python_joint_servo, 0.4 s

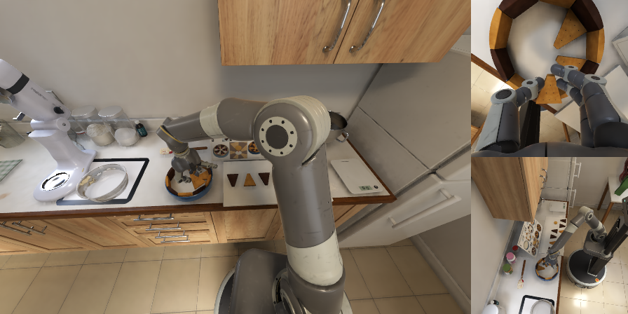R joints -27 29 35 97 -43 68 88, 410 451 90, 8 0 -100, 81 -59 6, 21, tips 0 -21 175, 30 10 175, 0 23 179, -30 113 167. Torso joints 739. Base. Head 11 47. Camera 18 173 694, 67 13 -73, 18 -98 0
arm.servo_j([-0.475, 0.515, 0.612, 1.689, -0.746, 1.189, 1.540])
arm.gripper.move(0.021)
arm.move_thumb(0.000, -0.021, 0.175)
arm.move_index(0.030, 0.010, 0.175)
arm.move_middle(0.000, 0.023, 0.179)
arm.move_ring(-0.030, 0.113, 0.167)
torso.move(0.739)
base.move(0.000, 0.000, 0.000)
head.move(0.186, 0.822)

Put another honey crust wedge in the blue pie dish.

arm.servo_j([-0.519, 0.545, 0.583, 1.661, -0.756, 1.177, 1.652])
arm.gripper.move(0.006)
arm.move_thumb(0.000, -0.012, 0.171)
arm.move_index(0.030, 0.011, 0.175)
arm.move_middle(0.000, 0.007, 0.174)
base.move(0.000, 0.000, 0.001)
head.move(0.184, 0.821)
